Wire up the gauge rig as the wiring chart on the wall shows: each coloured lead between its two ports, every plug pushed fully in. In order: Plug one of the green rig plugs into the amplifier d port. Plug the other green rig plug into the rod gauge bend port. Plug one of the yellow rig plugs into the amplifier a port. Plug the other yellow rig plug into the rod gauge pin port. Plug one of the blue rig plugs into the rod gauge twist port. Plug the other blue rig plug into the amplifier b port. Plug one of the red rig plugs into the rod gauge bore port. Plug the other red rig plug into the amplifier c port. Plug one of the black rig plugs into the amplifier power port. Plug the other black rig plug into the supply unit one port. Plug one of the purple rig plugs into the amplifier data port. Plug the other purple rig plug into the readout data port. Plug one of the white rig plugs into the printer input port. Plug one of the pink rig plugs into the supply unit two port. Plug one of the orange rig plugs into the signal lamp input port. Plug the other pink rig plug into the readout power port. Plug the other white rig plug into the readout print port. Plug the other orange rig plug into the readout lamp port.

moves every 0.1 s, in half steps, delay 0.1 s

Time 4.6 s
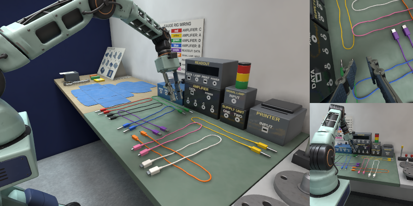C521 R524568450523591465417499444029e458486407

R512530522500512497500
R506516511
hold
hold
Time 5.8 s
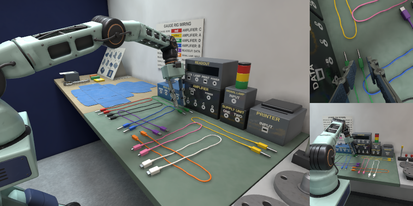C521 R528577456517594469413500451029e461498410

R503526503
R500510500
hold
R500500500
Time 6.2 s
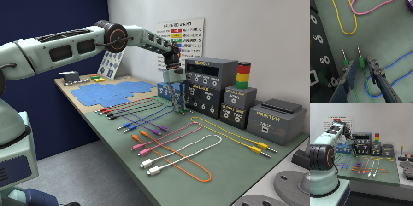C521 R528582456516594472413500451029e462500410

hold
R501500501500500500471
hold
hold
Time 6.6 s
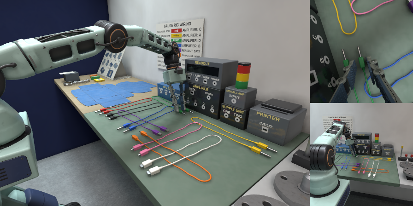C521 R529582456516595472413500451024e462501410

hold
hold
hold
R499498499
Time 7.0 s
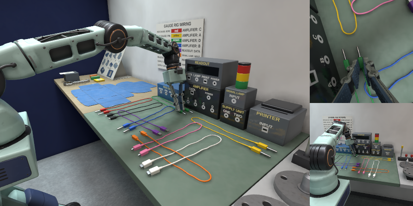C521 R529582457516594472413500451012e462501410

R500484500
R500468500
R500462500
R500468500
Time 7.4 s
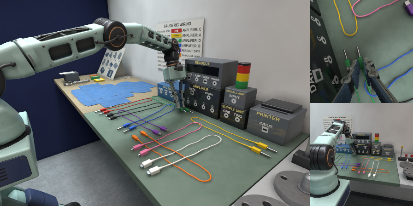C521 R528578456516595472413500451012e462499410

R500482500
R500492500
hold
hold
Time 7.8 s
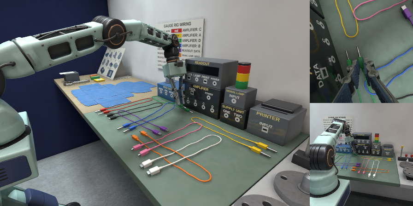C521 R528574456516594472413500451012e461498409

R503490494500486500500
R507478484500470500500
R511470469500450500500e503404445
R515474456501434501500
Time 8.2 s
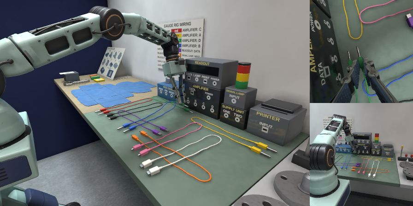C521 R530571453522594475425500433012e461485404

R519478443501420501500
R520484433500414500500
R521490429500412500500
R522494427501412501500
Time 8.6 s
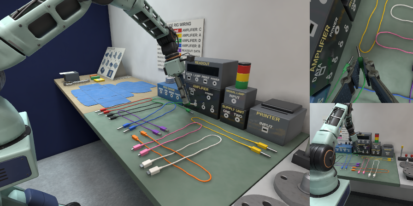C521 R534567439533594492479500402012e461464383

R525496430501412501500
R530500434501412499500e529484383
R537516455503424500500
R542534476501440501500
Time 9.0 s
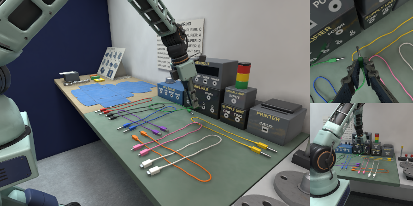C521 R540567426533594512535500406012e464459365

R537538496500462500500
R524530507500482500500
R511516508
hold
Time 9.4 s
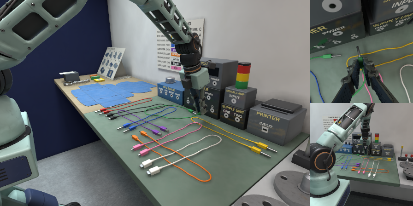C521 R546574426528594519556500417012e474468356

hold
hold
hold
hold
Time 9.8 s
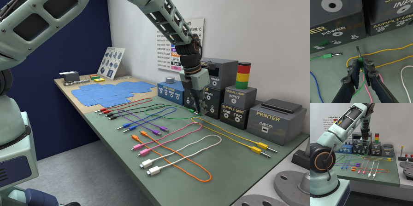C521 R547574426528594519556500417012e473468356

hold
hold
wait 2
R501500501
R506500503
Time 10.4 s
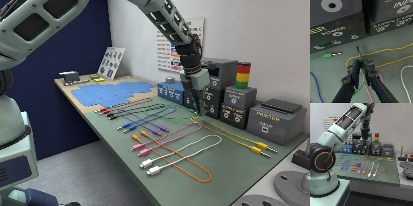C521 R547574426528594519556500417012e473468356

R509500505501498499500
R510500507
R509500505
R507500507
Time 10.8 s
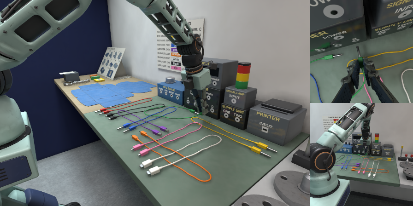C521 R549574427528594520557500418012e474470357

R509500505
R507500504
R509500505501498499500
R509498508
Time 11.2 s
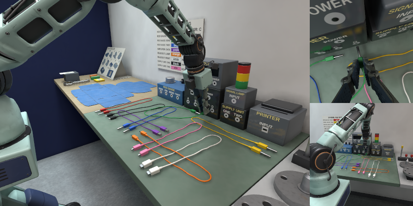C521 R550574428529594520557500418012e475471358

R510498507
R510500507
R510502507
R511500508
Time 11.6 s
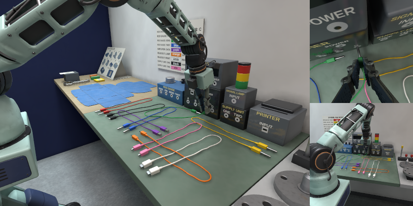C521 R552575430528594520558500418012e476473359

R511496508
R510496507
R511496508
R511496508
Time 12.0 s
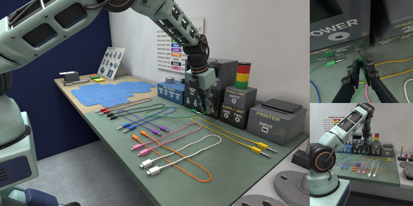C521 R554575431528594520558500418012e477475360

R513496510
R513496510
R513496510
R514496511
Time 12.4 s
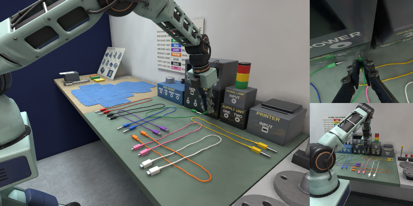C521 R556575432527594519557500418012e478477362

R516496512501500496500
R520496514
R520496514
R522496515
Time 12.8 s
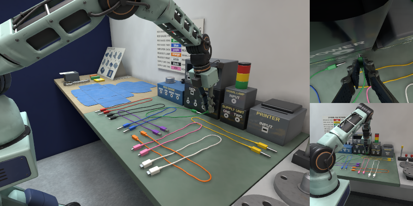C521 R557575433527594519557500418012e479479363

R522496515
R522496515
R501502501500500500500
hold
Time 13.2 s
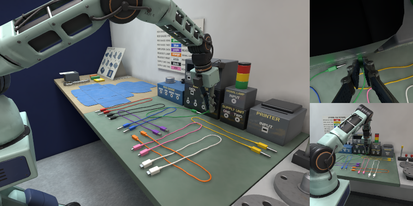C521 R558575434527595518557500418012e479480364

hold
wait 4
R500502500
R499502499
hold
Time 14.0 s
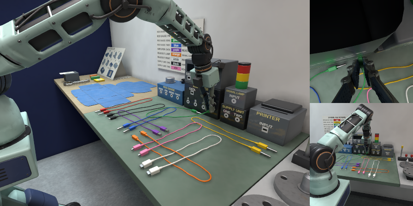C521 R558575434527594519557500418012e479479364

hold
hold
R499502499
R497504497
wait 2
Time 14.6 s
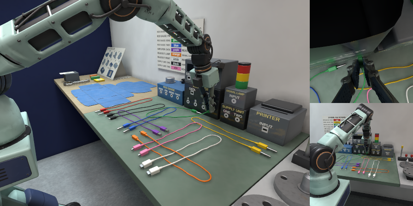C521 R558575434528594519557500418012e479479363

R500500500500500500500
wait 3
R500500500500500500516
hold
hold
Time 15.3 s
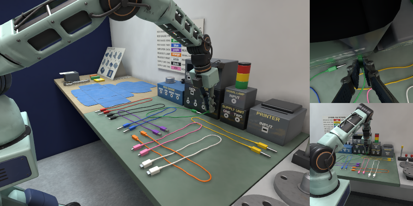C521 R558575434528594519557500418020e479479363

hold
hold
hold
R497496497499500501500
R487488490
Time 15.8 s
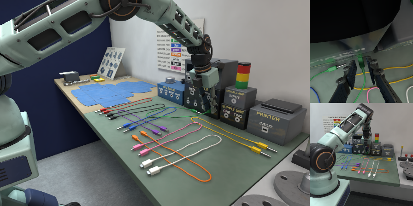C521 R557575433527594519557500418028e479478363

R476480485499500501500
R467470479499502501500
R463466487500510500497
R458470509503526500500
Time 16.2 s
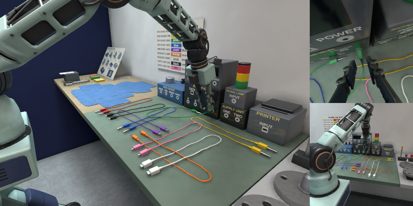C521 R551569430528594518555500416028e474470360

R454480536503542500495
R457488556501554499500
R459494569501562499496
R459496574503568497500e465510597
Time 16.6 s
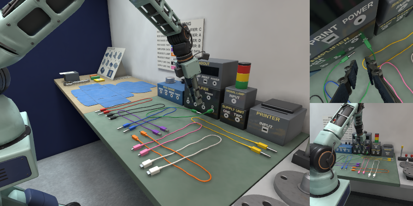C521 R542565441534594509520502402019e465464375

R456502577501568496500e468526600
R456514580501566496500
R458528576501556496500
R463538567500542497500
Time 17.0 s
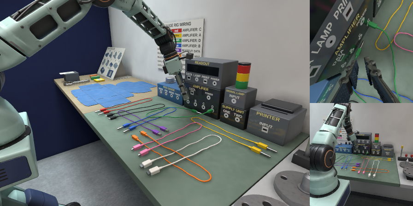C521 R533568458537593493472504404019e459472396

R471540553500530497497
R482536533500516497500
R489524520500508500500
R496510507
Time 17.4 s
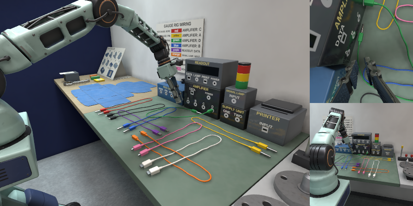C521 R528575467537592487458504409019e457483406

hold
hold
R500500500
hold
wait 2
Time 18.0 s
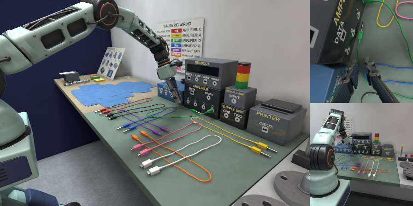C521 R528575467536592487458504409016e457483406

hold
R501498501
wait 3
R501504501
R503508503501500499500
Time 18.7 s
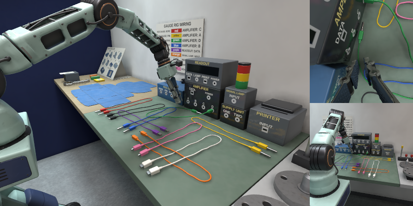C521 R528575467536592487458504409016e457483406

R506510503
R506510503
R506510503500502500500
R504510504
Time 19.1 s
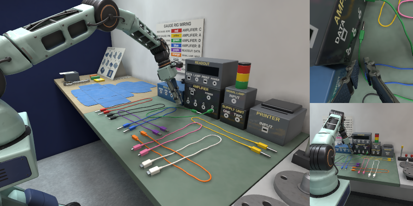C521 R529578468537592488458505410016e457485407

R504510504
R504510504500500497500
R503510503
R501510501
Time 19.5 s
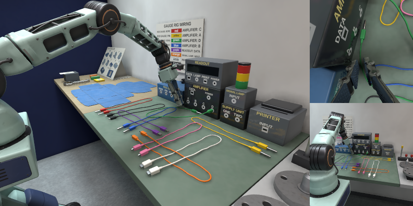C521 R530580469538592487457505410016e457488408

R504512501
R501512501
R500512500
R500510500
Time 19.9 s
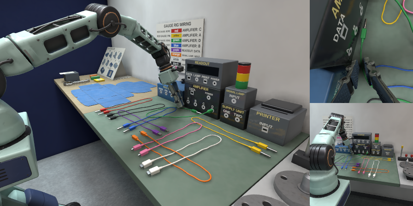C521 R530582469538592487457505410016e458489409

R500508500
R500504500500502500500
R500500500500500500500
hold
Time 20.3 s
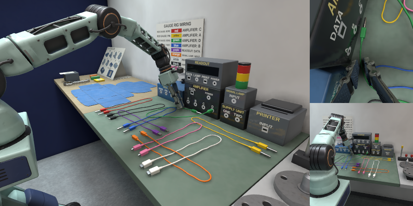C521 R530583469538592487456505410016e458490409

hold
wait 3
R500500500500502500484
hold
hold
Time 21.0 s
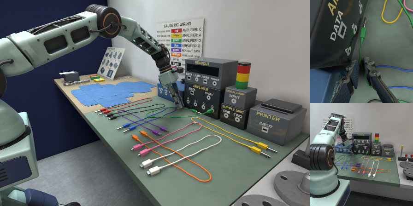C521 R530583469538592487456505410010e458490409

hold
R497496500
R489488497500506503500
R479480493499512504500
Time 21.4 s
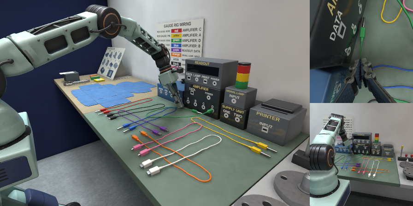C521 R530582469537592487456505410001e457489409

R469482489499518504500
R462490488497520506500
R460498487499522507500
R461506485499522507500
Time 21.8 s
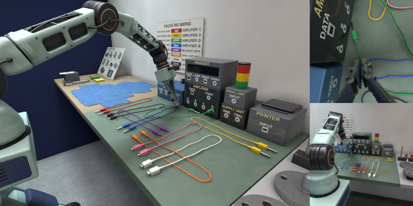C521 R524579467533593482446503416001e456486409

R467508488499518507500
R476508491499514504500
hold
R497500500499502501500
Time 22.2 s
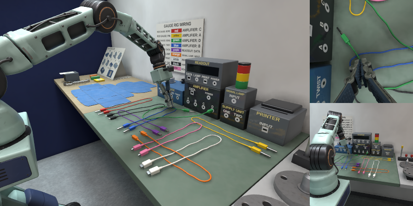C521 R517581464526594478434500425001e454485410

hold
hold
hold
R493502499
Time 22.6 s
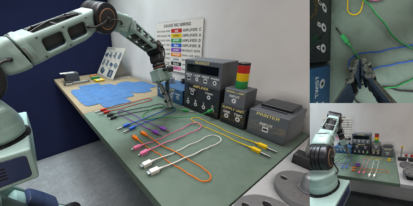C521 R517581464525594477434500425001e455486410

R484504499
R480504498
R483502498500500500526
hold
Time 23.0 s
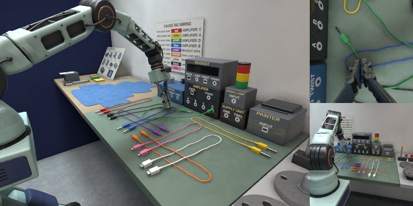C521 R513582464526594477434500425001e453483410

hold
hold
hold
hold
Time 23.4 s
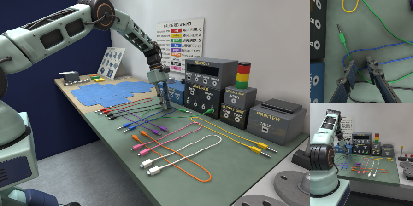C521 R513582464526594477434500425027e453483410

R500498500
R504484498500496500500
R513466495499492499500
R528458488498482496500
R543460484498472496500
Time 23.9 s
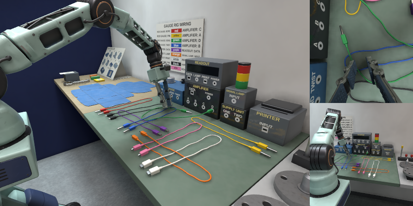C521 R515577463527594478438500422027e453479408

R555478478497464494500
R560496477497460492500
R552502480497464492500
R536502485497474494500e515490476
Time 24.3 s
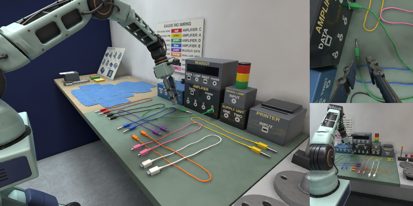C521 R525573459536592484458500409027e455476403

R521500492500486497500e512496484
hold
hold
hold
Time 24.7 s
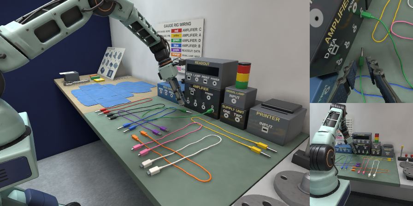C521 R530573457540591487469500405027e457474400

R503506500500512503500
R506512503502526507500
R509524505503538508500
R510532504504544510500
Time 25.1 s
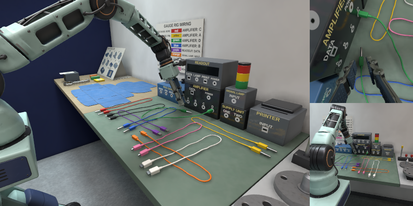C521 R531575457535592483457500410027e459482403

R507538501504530507500
R503534500
R500520500
R499506501500500500472
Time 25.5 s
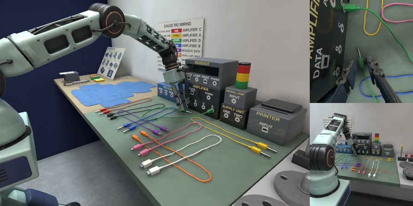C521 R532582457528594480442500419027e461490406

hold
hold
hold
hold
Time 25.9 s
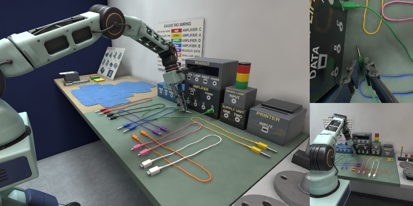C521 R532582458528594480442500419012e461490406

hold
R500496500
R500484500
R500470500
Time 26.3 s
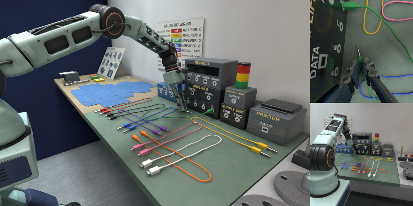C521 R532582458528594480442500419012e461489406

R500462500
R500466500
R501480501
R500494500
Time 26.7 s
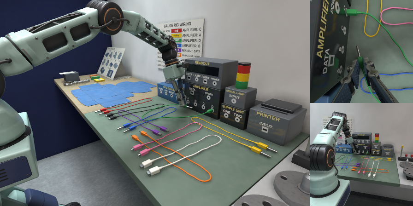C521 R532574458528594480442500419012e460486405

R500502500
hold
R500496500500498500500
R499484501500492500500
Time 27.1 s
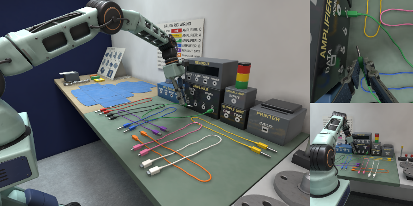C521 R532574458528594480442500419012e460486405

R496468504500484500500
R487446510500470500500
R478432517500456500500
R455446532500440500500e479430464
